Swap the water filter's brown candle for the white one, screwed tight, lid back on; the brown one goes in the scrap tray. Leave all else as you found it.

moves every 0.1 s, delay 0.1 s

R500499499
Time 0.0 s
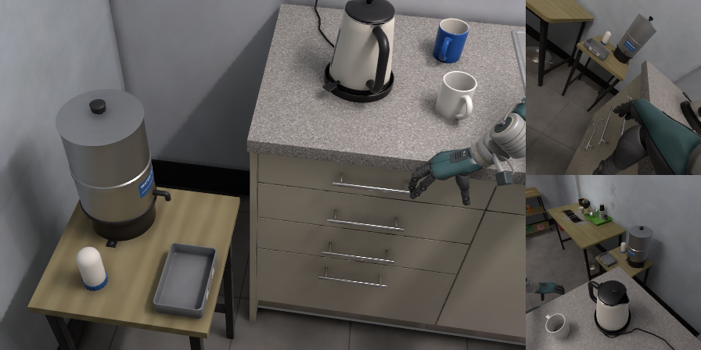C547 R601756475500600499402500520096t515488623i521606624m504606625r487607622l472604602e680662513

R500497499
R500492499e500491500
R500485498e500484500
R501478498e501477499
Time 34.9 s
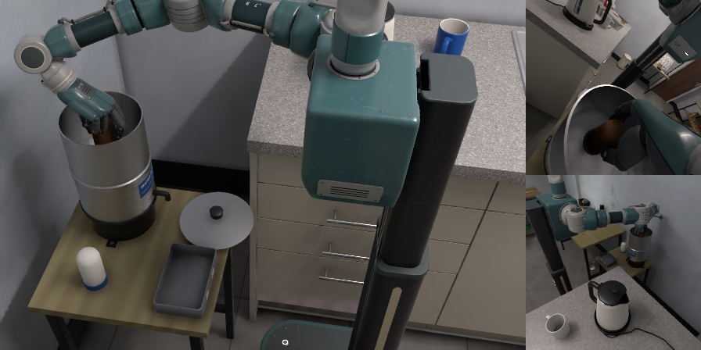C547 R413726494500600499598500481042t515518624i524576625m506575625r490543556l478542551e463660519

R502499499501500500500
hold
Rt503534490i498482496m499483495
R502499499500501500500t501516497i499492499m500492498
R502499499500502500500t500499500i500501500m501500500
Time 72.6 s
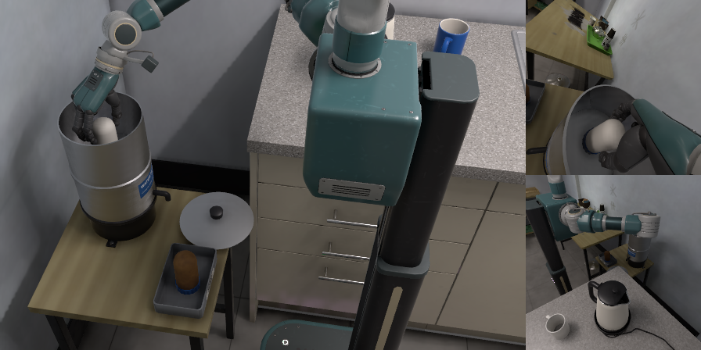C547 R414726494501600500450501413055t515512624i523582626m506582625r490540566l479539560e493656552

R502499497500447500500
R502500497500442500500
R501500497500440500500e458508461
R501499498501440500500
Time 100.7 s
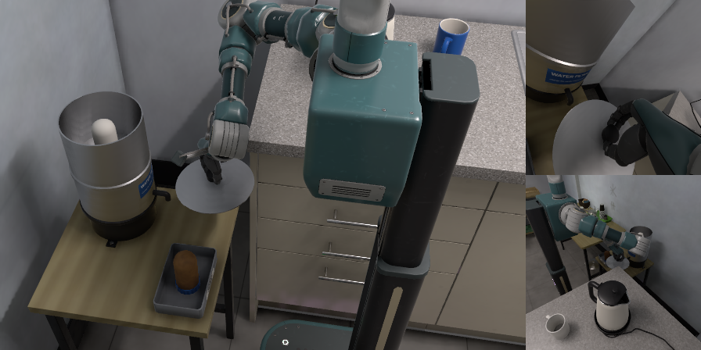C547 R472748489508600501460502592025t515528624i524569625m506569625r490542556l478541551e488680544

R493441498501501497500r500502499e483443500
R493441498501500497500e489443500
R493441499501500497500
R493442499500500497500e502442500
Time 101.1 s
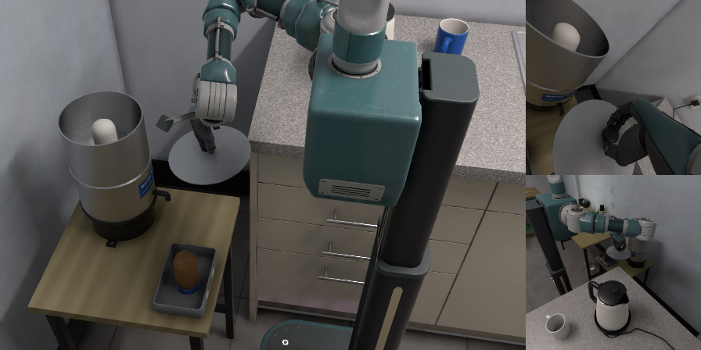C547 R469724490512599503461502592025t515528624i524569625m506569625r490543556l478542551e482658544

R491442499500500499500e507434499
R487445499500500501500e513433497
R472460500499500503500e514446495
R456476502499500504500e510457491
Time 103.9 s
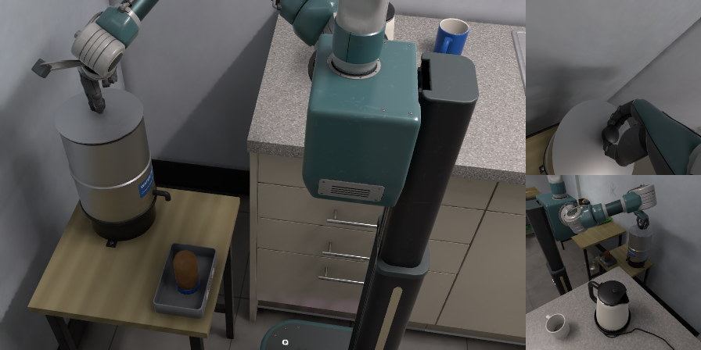C547 R414708494500600500461500592025t515528624i524569625m507569625r490543556l478542551e474633531

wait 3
Rt500509498i499495499m500496499
R501500499t500501500i500500501m500499500
R501499499t500499500i500501500m500501500
R501497499t500499500i500502500m500502500
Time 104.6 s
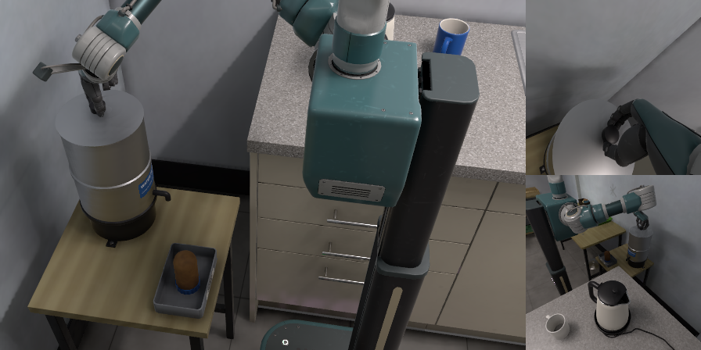C547 R414708494500600500461500592028t515527624i524570626m507569625r490543556l478542551e474633530

R501490499t500499500m500502500
R502480499t500498500i500503500m500503500
R505466498t500490500i500508500m500508500r500498504l500498502
R511457498t500485500i500513500m500513500l501497503e513479504
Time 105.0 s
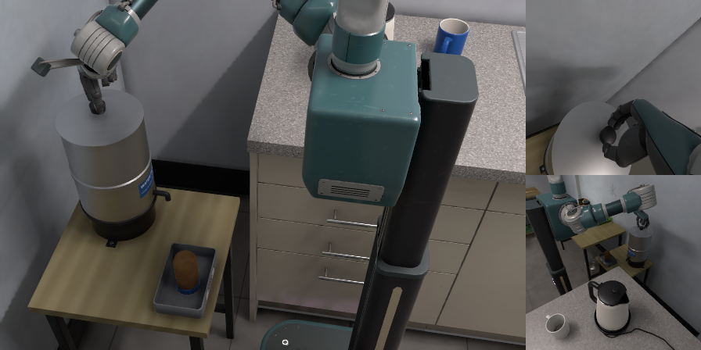C547 R414702494500600500461500592033t514524624i524573625m507573625r490543556l478542551e476630531

R522455496t500486500i500511500r500498507l501498505e518476507
R532459495m499506500r500500504e521479511
R533468495r500500504l500500503e518485510
R526478496t501499500e514490508
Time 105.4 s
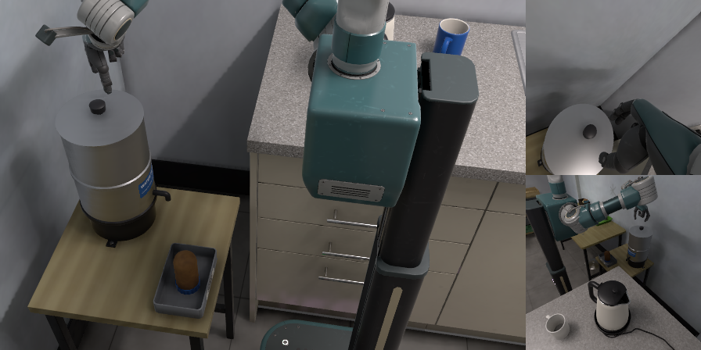C547 R424685493500600500461500592060t514509624i524585626m506584625r490541563l479539556e484621534

R514489497m500501500r500500502l500500502e508495505
Rr500500502
Rl500500502
R501500499500500500500r500499501
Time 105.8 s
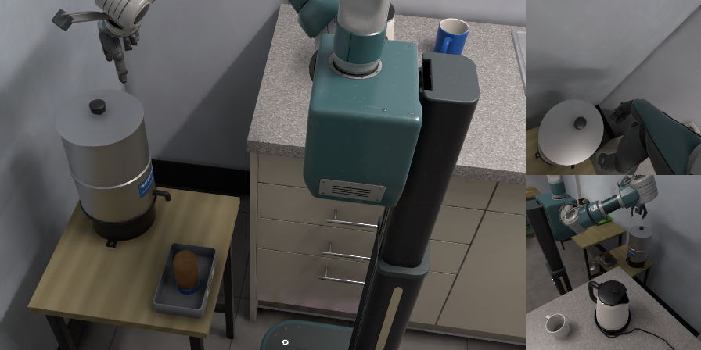C547 R428681492500600500461500592062t515508624i524585626m506585625r490541565l478539559e486619535

R502499499
hold
hold
hold
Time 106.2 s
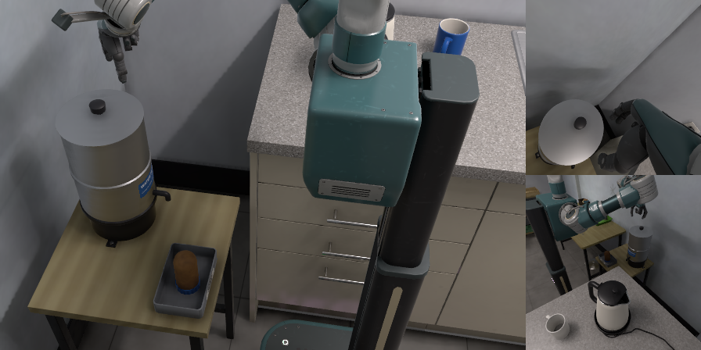C547 R429681492500600500461500592062t515508624i524585626m506585625r490540566l478539560e486619535

hold
hold
hold
hold
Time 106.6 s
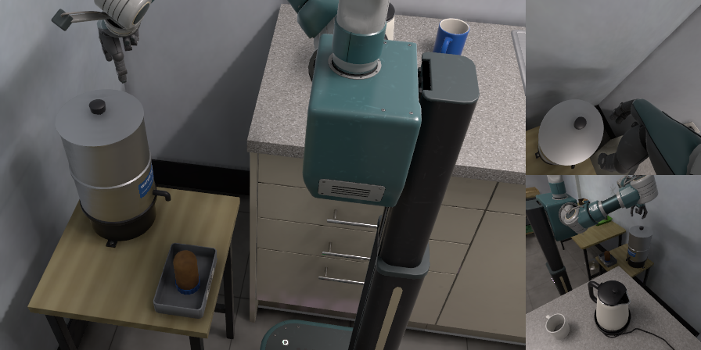C547 R429681492500600500461500592062t515508624i524585626m506585625r490540566l478539560e486619535

hold
hold
hold
hold
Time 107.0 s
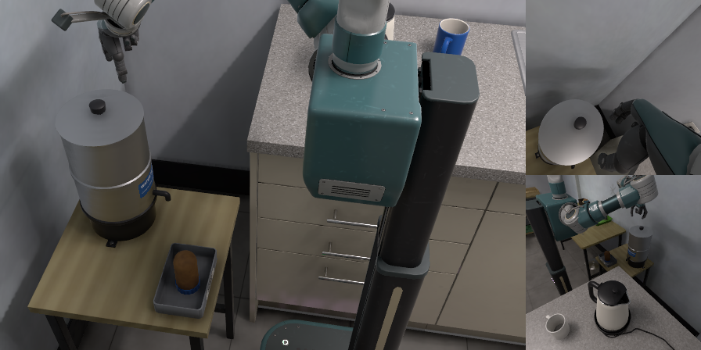C547 R429681492500600500461500592062t515508624i524585626m506585625r490540566l478539560e486619535

done
